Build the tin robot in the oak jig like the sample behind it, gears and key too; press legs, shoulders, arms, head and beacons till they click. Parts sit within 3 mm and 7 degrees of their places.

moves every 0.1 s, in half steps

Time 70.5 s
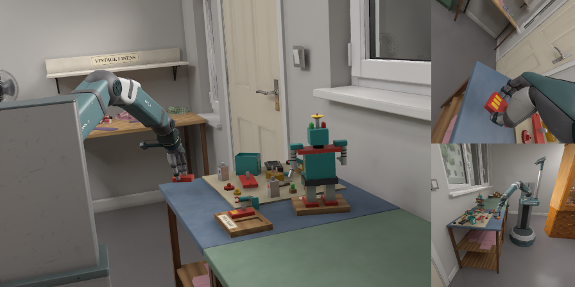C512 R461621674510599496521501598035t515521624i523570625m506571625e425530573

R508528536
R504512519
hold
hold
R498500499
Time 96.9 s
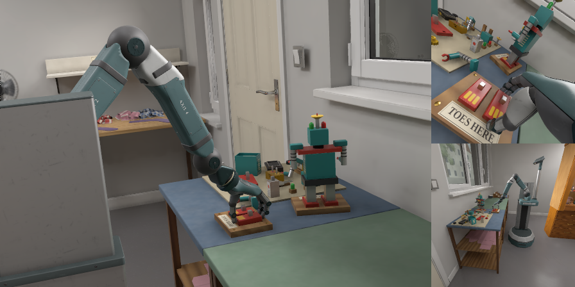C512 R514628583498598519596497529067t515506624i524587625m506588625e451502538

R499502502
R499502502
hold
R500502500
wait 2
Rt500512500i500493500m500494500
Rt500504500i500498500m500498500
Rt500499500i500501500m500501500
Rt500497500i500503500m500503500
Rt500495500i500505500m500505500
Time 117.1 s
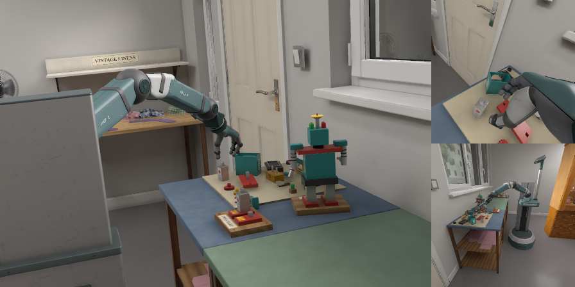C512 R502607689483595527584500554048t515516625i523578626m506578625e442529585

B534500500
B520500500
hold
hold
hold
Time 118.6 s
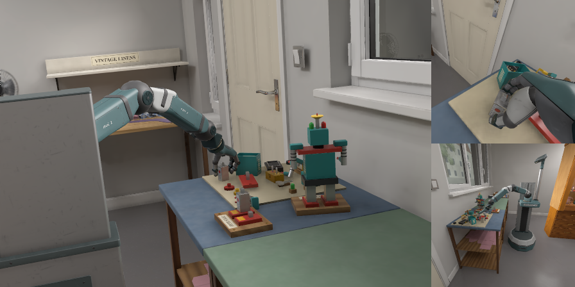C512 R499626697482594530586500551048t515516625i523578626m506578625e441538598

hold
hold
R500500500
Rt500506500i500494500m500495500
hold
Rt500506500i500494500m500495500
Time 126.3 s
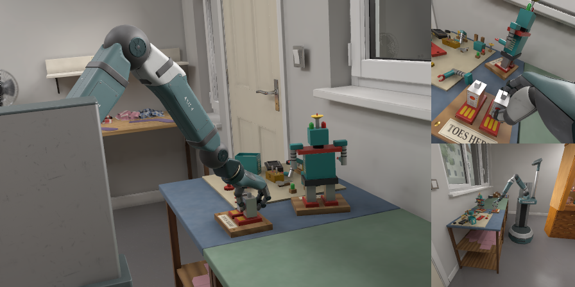C512 R516621583491593535597501523027t515526624i524568626m507569625e453502521

hold
R498500499
hold
hold
hold
Rt501508498i499494499m500496499
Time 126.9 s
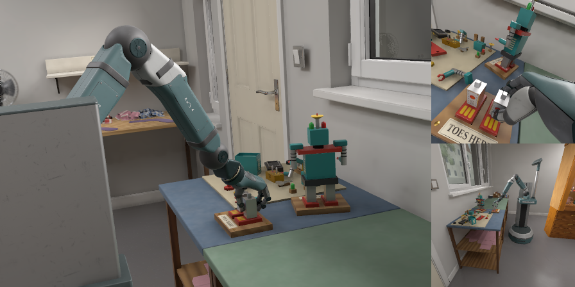C512 R516621583491593536597501523027t515526625i524568626m507569625e453502521

Rt500499500i500499500m500499500
Rt500498500i500502500m500502500
Rt500496500i500504500m500504500
Rt500494500i500507500m500507500
R500500500t500495500
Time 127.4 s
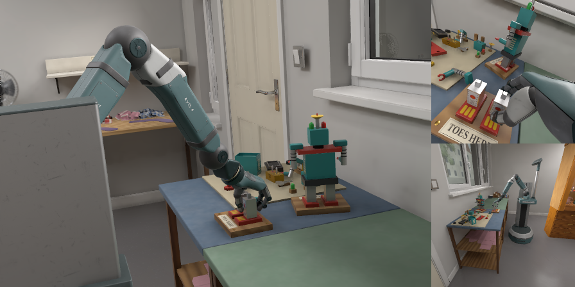C512 R516621583491593536597501523038t515521625i524573626m507574625e453502521

Rt500498500i500503499m500501500
Ri500500499
R500490500
R500470500i500499500
R500460500
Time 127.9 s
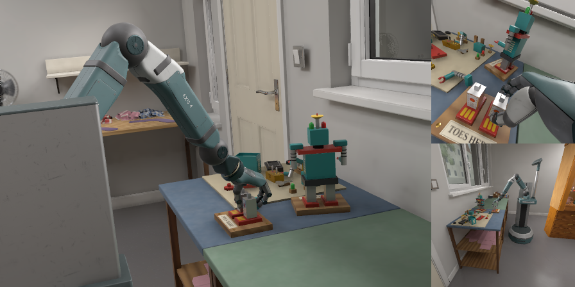C512 R516617583491593536597501523039t515520625i524574625m507574625e452501520

R500460500
R500472500
hold
hold
hold
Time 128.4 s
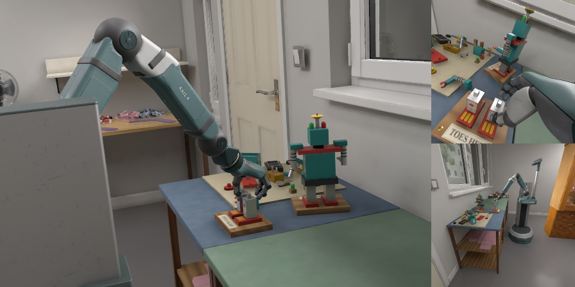C512 R516612583491593535597501523039t515520625i524574625m507574625e449498518

R497496501495492494500i500501500
R491490499491482489500
R487488498489478485500
R487488498487476484500
R485488497484474484500
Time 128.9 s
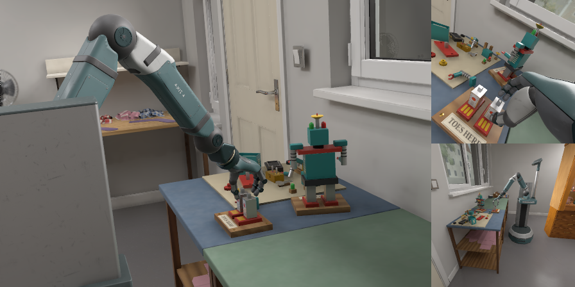C512 R514610582497597525591493540040t515520625i524575625m507574625e447496516

R484486499484474484500
R484486499485474483500
R487488498485474483500
R487490498487476484500
R487492498487480486500
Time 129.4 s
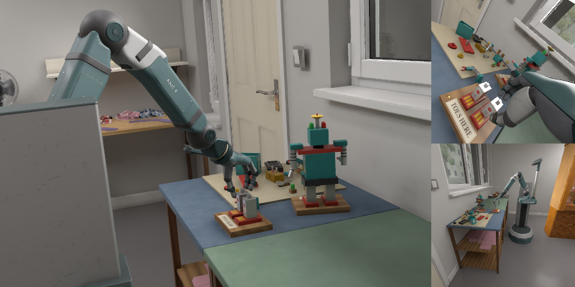C512 R511607581508599512577486562040t515520625i524575625m507574625e443493515

R491504499491486492500
R494518501496492495500
R497526501
R497524501
R497526498m500501501
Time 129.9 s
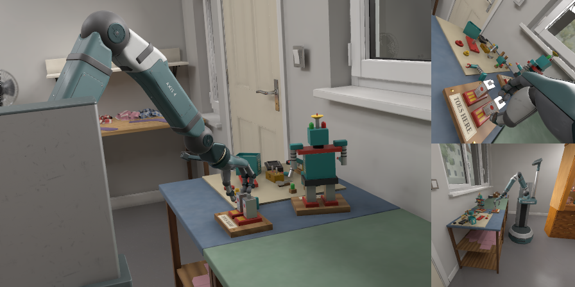C512 R510609581512599511573484566039t515520625i524575625m507573624e443494516

R496532499m500502502
R494536498
R492538497
R494538498m500501505
hold
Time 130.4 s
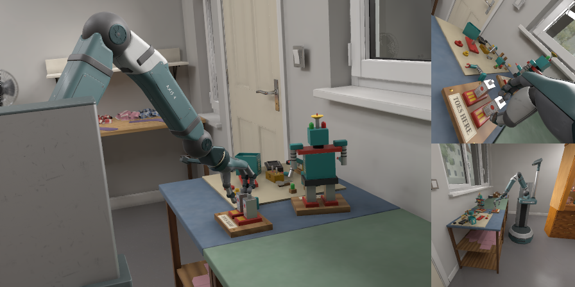C512 R510610581515598512573481566040t515520625i524575625m507574622e444495517

R494528498m499501506
R494520498m499502507
R496512499
R497506501m499502506
R499504502
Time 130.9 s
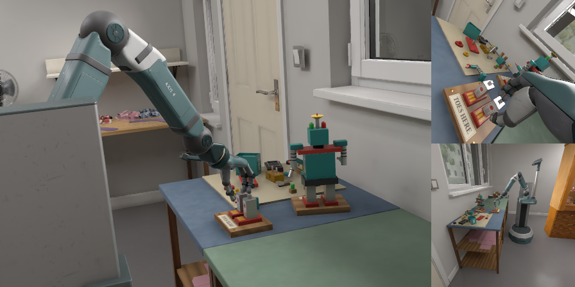C512 R510609580513599511573483566039t515520625i524575625m506574627e443494515

R502500501
R502492501m500503501
R502482501m500503500
R500470500m500500498
R498468499m500499497
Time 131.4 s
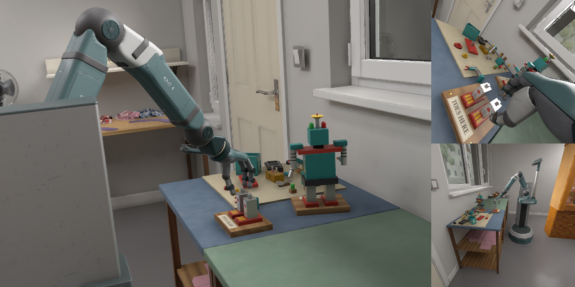C512 R510604580511599510574485566040t515520625i524575625m506576628e441492513

R500482500
hold
hold
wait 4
R498502499
hold
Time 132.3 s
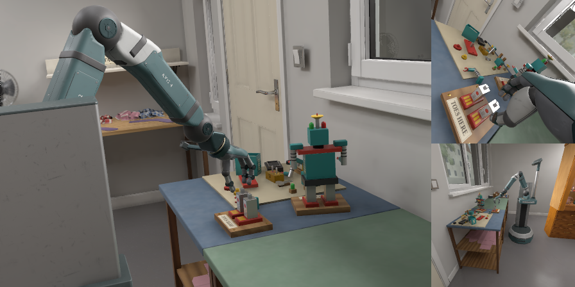C512 R510603580511599510574486566040t515520625i524575625m506575626e440491512

hold
hold
R519498486501510506500t500488500i500511500m501511499
R540496470503520509500t500481500i500519500m501518499
R556496458506526512500
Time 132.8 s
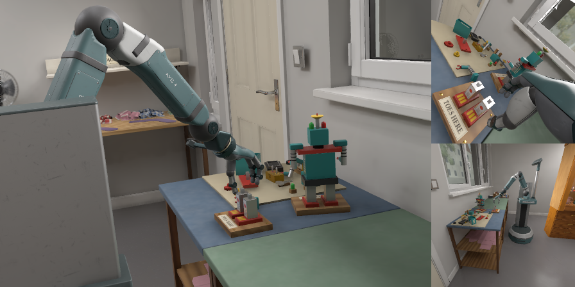C512 R515602576507599511580488558066t515507625i524588626m507588625e441492512

R562496453507530515500m500509500
R564496449507532515500
R565494448508532513500
R565494448506530512500
R561496450506530512500
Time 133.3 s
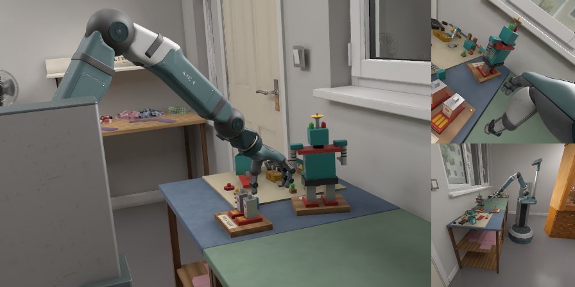C512 R532601564498599517595497532078t515501625i524593625m507593625e448494508

R548498458506524509500
R535498471504516505500
R519498484501508503500
hold
R501500498500500500500
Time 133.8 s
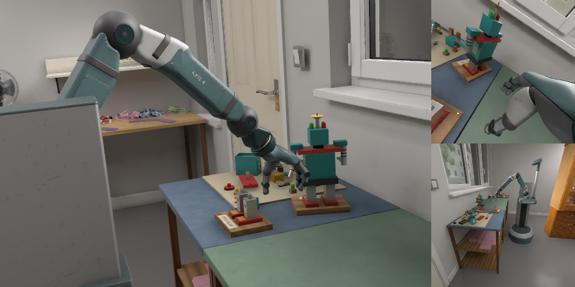C512 R538601559495598520598500522078t515501625i524593625m507593625e451495507

hold
hold
B503500500
B509500500
B515500500
R499500502 B521500500
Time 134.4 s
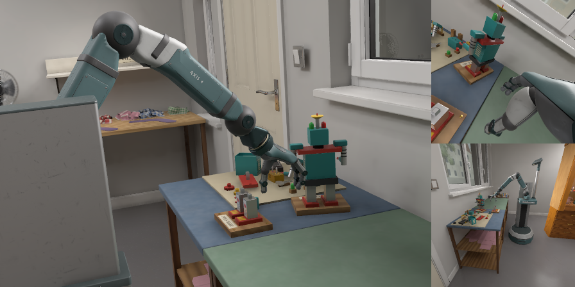C512 R536601563495598520598500522078t515501625i524593625m507593625e450495510

B527500500
B534500500
B539500500
B544500500
B548500500
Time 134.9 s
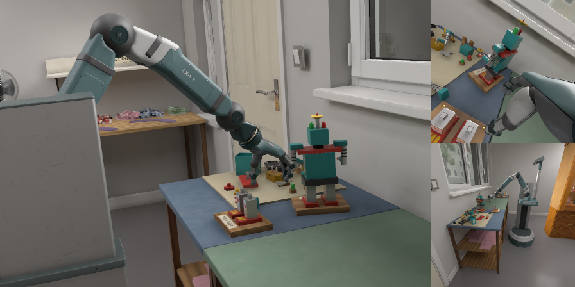C512 R531600583495598520598500522078t515501625i524593625m507593625e445495528

B553500500
B558500500
B562500499
B564500499
B567500500
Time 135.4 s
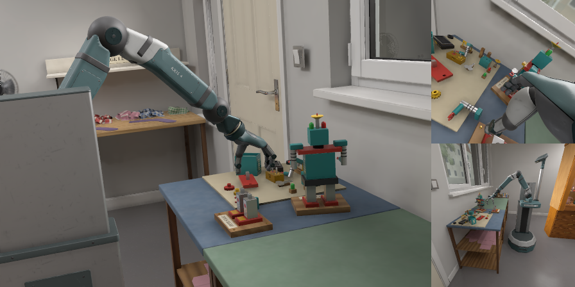C512 R521601614496598520598500522078t515501625i524593625m507593625e436495559

B569500500
B571500500
B572500500
B573500500
B573500500
